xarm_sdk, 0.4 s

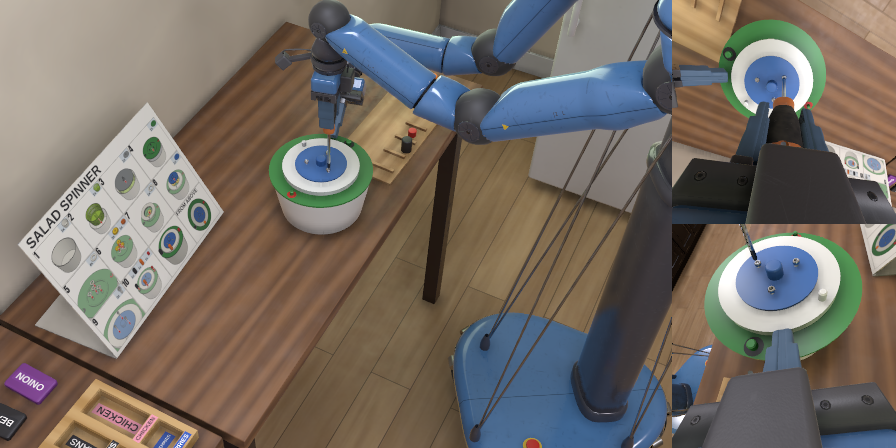R 559 -257 132, 26 78 -57, 95 -32 1, 0. L 574 -133 285, 0 0 -100, 30 95 0, 33. Base. Camera 651 1219 1458, -5 -67 -74, -100 6 0
right.set_servo_cartesian([558.7, -256.8, 132.1, 179.5, -55.3, 72.0])
right.set_gripper_position(0)
left.set_servo_cartesian([574.2, -132.7, 285.3, -180.0, 0.2, 162.5])
left.set_gripper_position(297)
base.move(0.0, 0.0, 0.0)

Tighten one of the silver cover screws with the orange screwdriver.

right.set_servo_cartesian([558.7, -256.5, 126.8, 179.8, -54.9, 71.6])
right.set_gripper_position(2)
left.set_servo_cartesian([575.3, -132.8, 289.0, -180.0, 0.0, 206.2])
left.set_gripper_position(3)
base.move(0.0, 0.1, 0.0)
